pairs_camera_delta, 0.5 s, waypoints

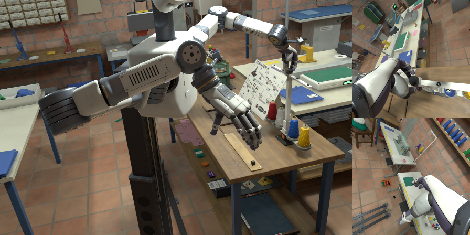R 145 45 821, 10 90 43, 82 17 -54, 96, tips 15 -12 123, 21 106 124, 4 106 125, -13 107 122, -28 104 102. L 569 -242 1655, 9 90 44, -71 37 -61, 32, tips 15 -23 124, 24 -71 125, 7 -70 125, -10 -40 65, -21 -40 58. Base. Camera 976, -10 -89 -44

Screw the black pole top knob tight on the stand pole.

R: position x=+0 y=+1 z=+0 rotation rx=+0.1 ry=+0.0 rz=+0.0 thumb thumb_x=+0 thumb_y=+0 thumb_z=+0 | L: position x=+1 y=+0 z=-1 rotation rx=-1.3 ry=-11.9 rz=-5.8 grip=+1 thumb thumb_x=+0 thumb_y=+0 thumb_z=+0 index index_x=+0 index_y=+0 index_z=+0 middle middle_x=+0 middle_y=+0 middle_z=+0 ring ring_x=+0 ring_y=-1 ring_z=+1 little little_x=+0 little_y=+0 little_z=+1 | base forward=+0 left=+0 turn_left=+0.0
